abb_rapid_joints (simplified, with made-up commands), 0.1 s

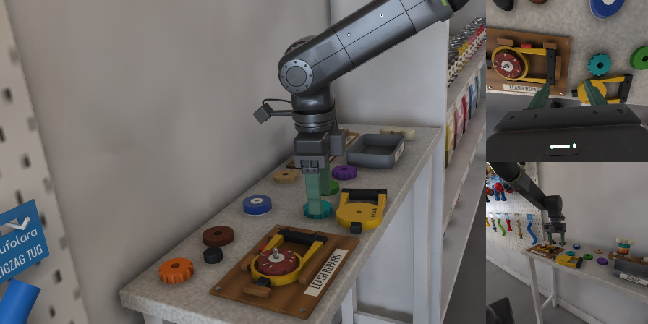R joints -33 25 92 0 63 1, 461 176 73, 0 -1 -100, 53 -85 1, 68. Torso joints 352. Base. Camera -70 715 416, 76 -56 -34, -62 -78 -11
MoveAbsJ [-32.5,24.6,92.4,-0.5,63.1,0.5], v10, fine, tool0;
g_MoveTo 68.5;
Set_torso [352.5];
Set_base [0.0,0.0,0.0];

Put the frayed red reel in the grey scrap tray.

MoveAbsJ [-39.1,26.3,89.9,0.2,63.8,7.1], v400, fine, tool0;
Set_base [0.0,0.2,0.0];
